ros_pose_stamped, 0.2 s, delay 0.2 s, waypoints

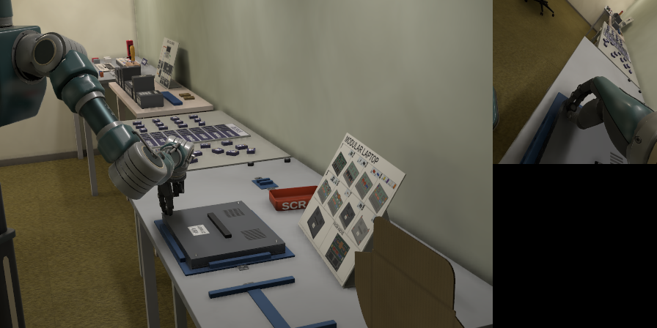R 358 -238 49, 2 2 -100, 72 70 3, 16, tips 14 31 124, 24 61 125, 7 62 125, -9 40 58, -21 40 52. Base. Camera -1199 -1247 704, 86 42 -28, 43 -90 -4
pose: {position: {x: 0.3582, y: -0.2382, z: 0.0487}, orientation: {x: 0.390, y: 0.921, z: 0.014, w: 0.004}}
gripper: {position: 0.0157}
thumb: {thumb_x: 0.0143, thumb_y: 0.0312, thumb_z: 0.1240}
index: {index_x: 0.0241, index_y: 0.0613, index_z: 0.1254}
middle: {middle_x: 0.0067, middle_y: 0.0624, middle_z: 0.1248}
ring: {ring_x: -0.0094, ring_y: 0.0400, ring_z: 0.0577}
little: {little_x: -0.0211, little_y: 0.0398, little_z: 0.0522}
base: {forward: 0.0000, left: 0.0000, turn_left: 0.000}

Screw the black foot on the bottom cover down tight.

pose: {position: {x: 0.3564, y: -0.2391, z: 0.0467}, orientation: {x: 0.546, y: 0.838, z: 0.009, w: 0.005}}
gripper: {position: 0.0000}
thumb: {thumb_x: 0.0182, thumb_y: 0.0428, thumb_z: 0.1208}
index: {index_x: 0.0221, index_y: 0.0542, index_z: 0.1235}
middle: {middle_x: 0.0057, middle_y: 0.0576, middle_z: 0.1229}
ring: {ring_x: -0.0095, ring_y: 0.0406, ring_z: 0.0573}
little: {little_x: -0.0209, little_y: 0.0404, little_z: 0.0517}
base: {forward: 0.0000, left: 0.0001, turn_left: 0.000}
